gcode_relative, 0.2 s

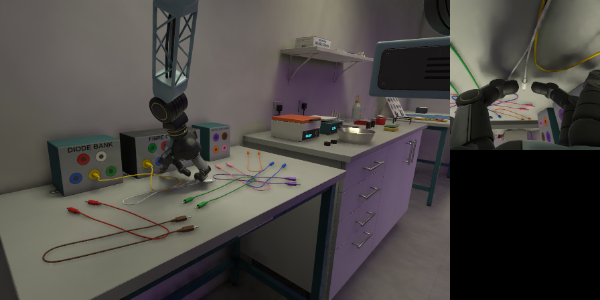R 716 97 21, 10 -42 -90, 99 8 7, 22, tips 0 -24 158, 30 122 159, 0 22 160, -30 125 157. Camera 68 702 330, 62 -74 -24, -76 -65 2

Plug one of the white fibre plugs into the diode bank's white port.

G91 G1 X1.3 Y-4.1 Z-6.4
